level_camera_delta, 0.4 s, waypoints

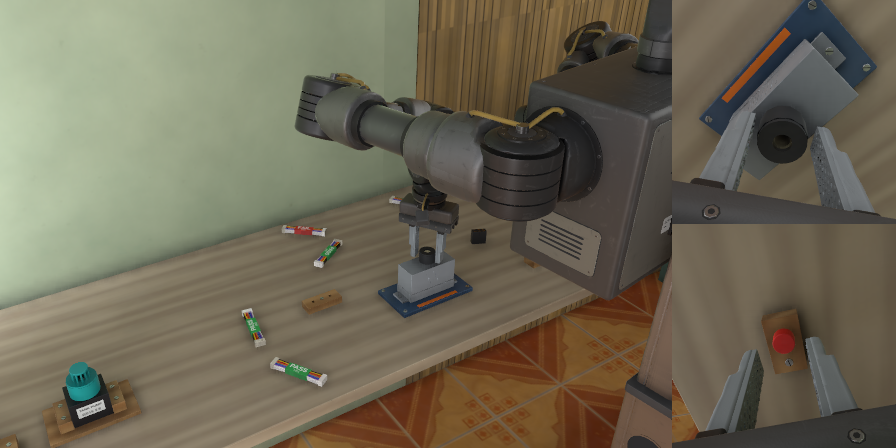R 431 797 1259, 0 100 0, -52 0 86, 34. L 168 757 1156, 0 100 0, -87 0 49, 44. Base. Camera 858, -1 51 86, 100 3 0

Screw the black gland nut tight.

R500500500 L500500499499483500456 B500500500
